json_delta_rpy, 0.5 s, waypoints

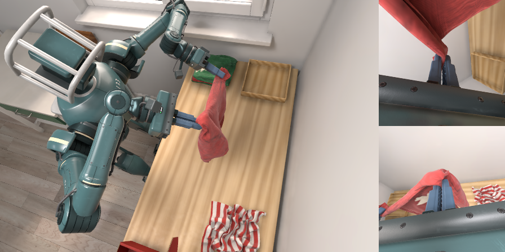R 501 -84 522, 87 14 -47, 13 -99 -6, 3. L 497 178 402, 85 -9 -52, -43 44 -79, 4. Base. Camera 627 -311 1045, -25 37 -89, 94 29 -14

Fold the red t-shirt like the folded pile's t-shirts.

{"right": {"position": {"x": 1.2, "y": -5.8, "z": 2.4}, "rotation": {"roll": 0.2, "pitch": -0.5, "yaw": -1.0}, "grip": 0.02}, "left": {"position": {"x": 0.9, "y": 2.8, "z": -3.8}, "rotation": {"roll": 0.5, "pitch": 0.5, "yaw": 0.6}, "grip": 0.02}, "base": {"forward": -0.1, "left": 0.0, "turn_left": 0.0}}
